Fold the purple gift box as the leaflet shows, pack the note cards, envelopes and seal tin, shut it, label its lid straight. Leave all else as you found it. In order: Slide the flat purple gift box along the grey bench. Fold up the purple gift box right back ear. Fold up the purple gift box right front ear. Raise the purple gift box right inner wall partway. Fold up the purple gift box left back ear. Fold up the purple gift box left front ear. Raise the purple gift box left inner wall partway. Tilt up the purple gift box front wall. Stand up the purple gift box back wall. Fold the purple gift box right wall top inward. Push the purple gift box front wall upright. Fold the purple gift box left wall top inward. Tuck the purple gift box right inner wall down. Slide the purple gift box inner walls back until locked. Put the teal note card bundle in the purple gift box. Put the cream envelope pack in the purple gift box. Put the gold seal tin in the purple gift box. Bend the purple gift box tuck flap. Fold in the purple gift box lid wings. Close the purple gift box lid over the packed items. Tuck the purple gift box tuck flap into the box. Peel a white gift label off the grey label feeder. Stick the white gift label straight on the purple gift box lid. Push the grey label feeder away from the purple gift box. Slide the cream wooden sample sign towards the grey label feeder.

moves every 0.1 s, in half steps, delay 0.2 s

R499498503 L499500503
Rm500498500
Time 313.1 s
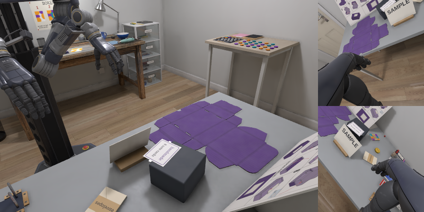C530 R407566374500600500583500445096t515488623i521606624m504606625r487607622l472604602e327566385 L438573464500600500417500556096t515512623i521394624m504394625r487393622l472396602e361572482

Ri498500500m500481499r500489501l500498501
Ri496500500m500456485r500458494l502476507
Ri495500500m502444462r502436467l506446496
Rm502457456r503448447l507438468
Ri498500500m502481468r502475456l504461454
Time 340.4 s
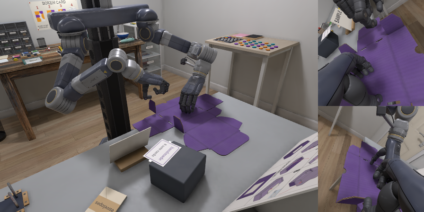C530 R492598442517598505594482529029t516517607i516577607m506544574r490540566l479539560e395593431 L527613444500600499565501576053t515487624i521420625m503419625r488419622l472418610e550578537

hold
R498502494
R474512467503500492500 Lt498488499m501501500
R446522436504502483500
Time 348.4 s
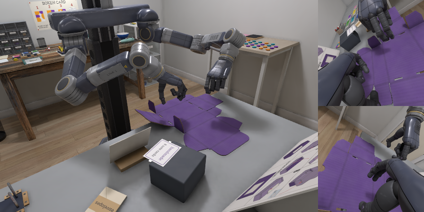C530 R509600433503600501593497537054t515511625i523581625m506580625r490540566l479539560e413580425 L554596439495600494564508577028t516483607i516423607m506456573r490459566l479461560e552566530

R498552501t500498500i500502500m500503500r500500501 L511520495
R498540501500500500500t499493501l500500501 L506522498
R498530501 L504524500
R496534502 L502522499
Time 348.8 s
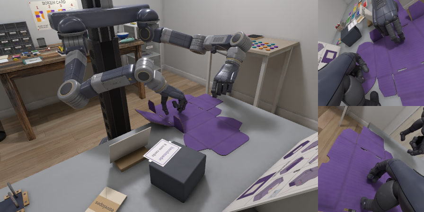C530 R509613434501600500593499538047t516516624i523578625m506579625r490540566l479539559e412585427 L558601438495600494564508577029t516484607i516423608m506456574r490460566l479461560e550567528

R496540500t500497500 L503520497
R495542498t501497501 L500512496
Rt501497501
Ri500501501 L501502497
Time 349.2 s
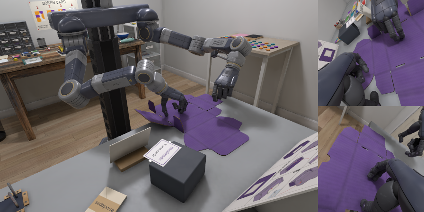C530 R509614434501600499593499538050t514515624i523579625m506580625r490540566l479539560e413585427 L559605438495600494564508577029t516484607i516423608m506456574r490460566l479461560e550568527

Rt501496502m500500501
Ri500502501
L500516500
L500544500e499516507
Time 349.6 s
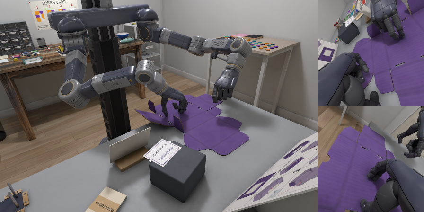C530 R510614434501600500593499538050t515514624i524579625m506580625r490540566l479539560e413585427 L559605438495600494564508577029t516484607i516423608m506456574r490460566l479461560e550569527

Rt501495501m500501500 L500556500
Ri500503500 L500552500502498499500
L497538499
Ri500504500 L494524496500500500500
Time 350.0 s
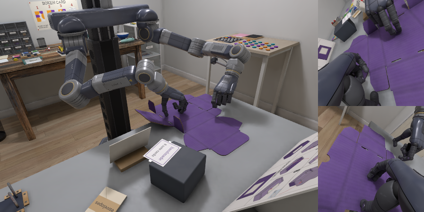C530 R510613434501600500593500538050t515515624i524579626m506580625r490540566l479539560e413585427 L559614438495600494563508577029t516484607i516423608m506456574r490460566l479461560e549573528

Rt501494501 L493512494
L493506492
L489506489
Ri500504500 L487506490
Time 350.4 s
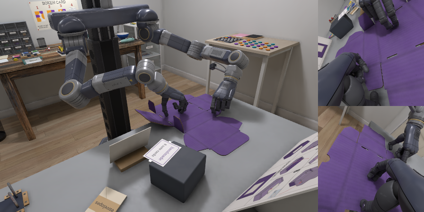C530 R510613434501600499593500538050t515515624i524579625m506580625r490540566l479539560e413585427 L558618438496600494563507577029t516484607i516423608m506456574r490460566l479461560e548574528

Rt501493501i500505500m500501501 L490502491
L491500493
L491494493
L491484493t501498500
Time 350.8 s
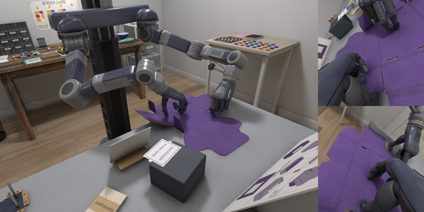C530 R510613434500600499593500538051t515514624i524580625m506580625r490540566l479539560e413585427 L557618437496600494563507577030t515485607i516423608m506456574r490460566l479461560e548574527

Rt501494501 L487472490t502497499
Rm500503501 L482464488
Ri501502501 L475460480
L466460475t503496498e501478487
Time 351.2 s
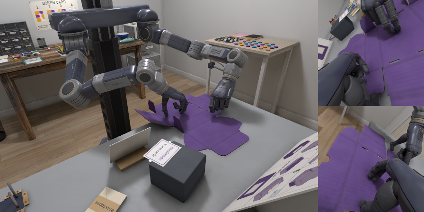C530 R510613434500600499593500538052t515513624i524582625m506579625r490540566l479539560e413585427 L556615437496600494563507577031t515486608i516423608m506456574r490460566l479461560e548573527

Ri501501501m500504501 L455470469t503495497
L451484464
L449504465
Rt501497500i500501500m499500500 L454522467
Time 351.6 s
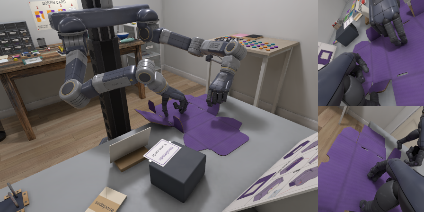C530 R510613434501600499593500537052t515514625i524582626m506580626r490540566l479539560e413585427 L551606433496600494563507577029t516483607i516423608m506456574r490460566l479461560e549569525

Rt500505499i500497499m500496499r500500499l500500499 L462528470t500502500
Rt500511499i499494499m500493499r500500497l501500497 L466530475
Rt501514498i499492499m500492498 L478534483t499503501
Rt501512499m500495499r500500497 L491538493
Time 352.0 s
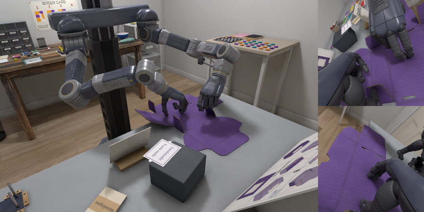C530 R510613434501600500593499537053t515514624i524583626m506581625r490540566l479539559e413585427 L541608426496600495563507577026t518480605i516423608m506456574r490460566l479461560e546571520

R496542500t500508500i499492500m499500500r500500497l501500497 L501534497t499503501e497510503
Rt500505501i500493500m500503501 L504522498
Rt500503501i500494500m500504501r500500497 L508492503
Rt500502501i500495500r500501498l500501499 L513458510
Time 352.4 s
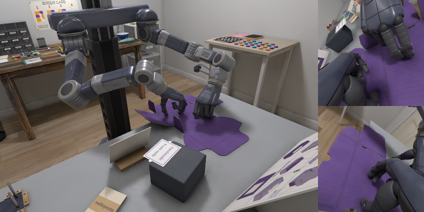C530 R509614434501600500593499537047t515516623i524583625m506574624r490540562l479539555e413585427 L538616424496600494563507577029t517483607i516423608m506456574r490460566l479461560e544574519

Rt500501500i500496500m500502500 L522436521
Ri500497500m500502500r500501501l500501501 L526432537
Rt500500501r500500502l500500502 L523448557497500503500t500499500e529490555
Rr500500503 L511468575494498507500e529514581
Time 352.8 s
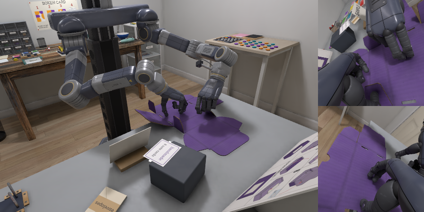C530 R510614434501600500593499537050t515515623i524582625m506577625r490541560l479540554e413585427 L542606428496600494563507577030t516484607i516423608m506456574r490460566l479461560e548570523

Rl500499502 L496494590489496511500e521544604
Ri500498500r500500502 L482510600484496513500e505568619
Rt500500501m500501501l500500502 L476520605483496516500e485580623
L473522604483496516500e468582617
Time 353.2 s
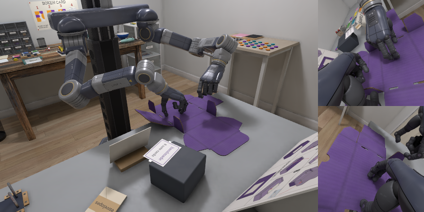C530 R510614434501600500593499537051t515514623i524581625m506579625r490541562l479540556e413585427 L543600442492599489561514578029t516483607i516423608m506456574r490460566l479461560e552574538

Rr500500501 L474530595483498516500e452580604
L477544581484498513500
L482556557487500512500
L487566531490502508500
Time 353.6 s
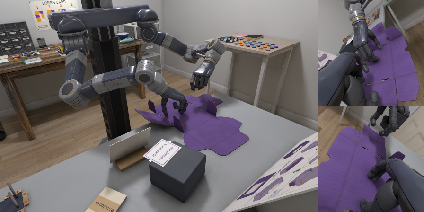C530 R510614434501600500593499537051t515514623i524581625m506578625r491541564l479540558e413585427 L537606467481594473556534576029t516483607i516423608m506456574r490460566l479461560e541596568

L486562508496502506500
L483544490
L477518481
L474494478e506496493
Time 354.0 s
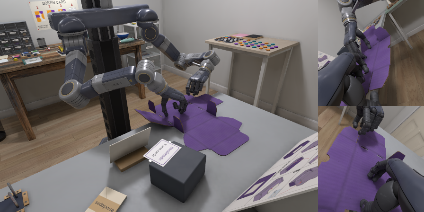C530 R510614434501600499593499537051t515514623i524581625m506579625r491541564l479540558e413585427 L533618472475591466554542573029t516483607i516423608m506456574r490460566l479461560e532605572

L476470479507498495500e527478491
L477452481516500487500e549456482
L471452477523500482500
L462462470525500481500
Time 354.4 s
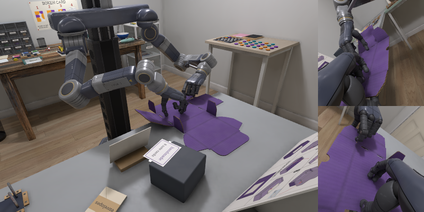C530 R510614434501600499593499537051t515514623i524581625m506579625r491541564l479540558e413585427 L529617469477592469554539574029t516483607i516423608m506456574r490460566l479461560e534604571

L455478464526500483500
L449494460524500484500t500500499
L455514464516500487500
L465530473508500493500e504492468
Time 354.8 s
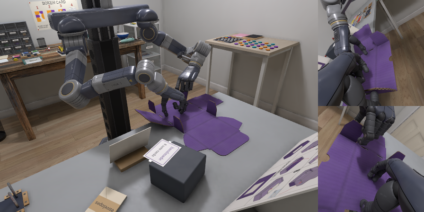C530 R510614434501600499593499537051t515514623i524581625m506578625r491541564l479540558e413585427 L521609464490598486559517579029t516484607i516423608m506456574r490460566l479461560e546591561

L481536484e496506491
L493536494
L502522499
L505498502
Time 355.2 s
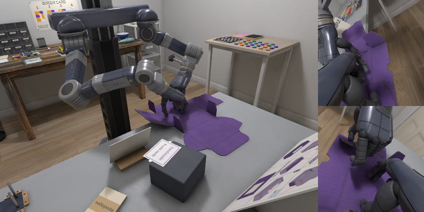C530 R510614434501600499593499537051t515514623i524581625m506579625r491541564l479540558e413585427 L514614458496600494559507580029t516483607i516423608m506456574r490460566l479461560e547589552

L511470506
L519444510499500503500
L531430518492500507500t499501500
L544428528487500510500t500501500e505490539
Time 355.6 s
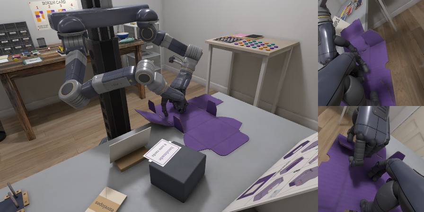C530 R510614434501600499593499537051t515514623i524581625m506579625r491541564l479540558e413585427 L515613459496600494559507580029t516483607i516423608m506456574r490460566l479461560e548588553

L538448524489500509500e502496538
L517478510
L504498498499500503500
hold
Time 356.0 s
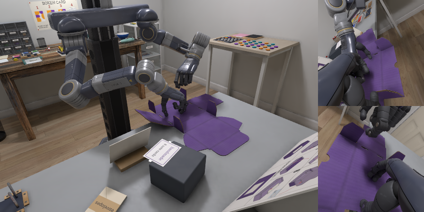C530 R510614434501600499593499537051t515514623i524581625m506578625r491541564l479540558e413585427 L523598464490598486558518579029t516484607i516423608m506456574r490460566l479461560e549585559

hold
L540512514493498505500
L584522531487498510500
L603526540483496511500e473534550
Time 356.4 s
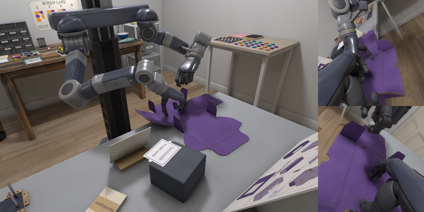C530 R510614434501600499593499537051t515514623i524581625m506579625r491541564l479540558e413585427 L523598465489598485558519579029t516484607i516423608m506456574r490460566l479461560e548587561

L598528538483496511500e476526538
L586534532485498510500e479524522
L574544522489498509500e482520509
L551556509492498507500e485520500
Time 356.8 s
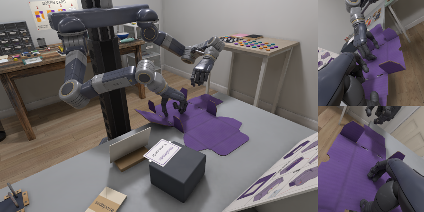C530 R510614434501600499593499537051t515514623i524581625m506578625r491541564l479540558e413585427 L544604473481594472554534577029t516484607i516423608m506456574r490460566l479461560e542594570

L525566498495500504500e485522495
L503558490
L488542486
L476520479
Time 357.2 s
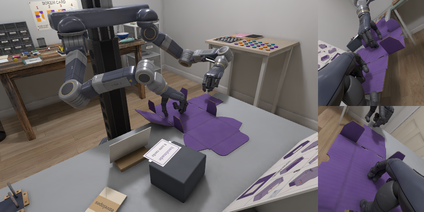C530 R510614434501600499593499537051t515514623i524581625m506578625r491541564l479540558e413585427 L553616474477591466551541575029t516484607i516423608m506456574r490460566l479461560e539599569

L470500473
L478472472503500497500
L491446471509500494500
L498434464512500493500e545448473
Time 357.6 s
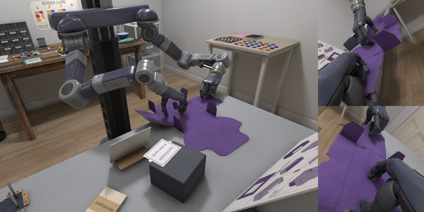C530 R510614434501600499593499537051t515514623i524581625m506578625r491541564l479540558e413585427 L548619470477591467552541575029t516484607i516423608m506456574r490460566l479461560e538600567

L497436456513500490500t499499500e547440466
L487440453511500491500e540442460
L479444453510500494500
L465450456
